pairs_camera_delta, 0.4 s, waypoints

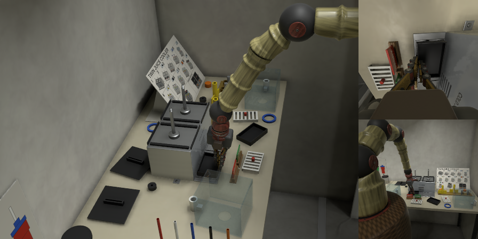R 159 171 1671, 5 71 70, -96 -16 23, 2. Base. Camera 1164, -10 -81 -58

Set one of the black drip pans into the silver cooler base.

position x=+0 y=+0 z=+0 rotation rx=+0.1 ry=+0.0 rz=+0.0 grip=+12 | base forward=+0 left=+0 turn_left=+0.0
